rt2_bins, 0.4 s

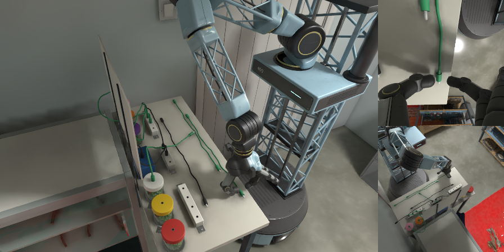R 469 272 872, -4 17 -98, -99 9 5, 24, tips 0 -25 158, 30 125 157, 0 23 160, -30 124 157. Camera 910 665 1678, -36 -65 -67, -88 47 1

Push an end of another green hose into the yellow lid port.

0 129 128 119 126 128 128 215 128 128 128 128 128 128 128 128 128 128 128 128
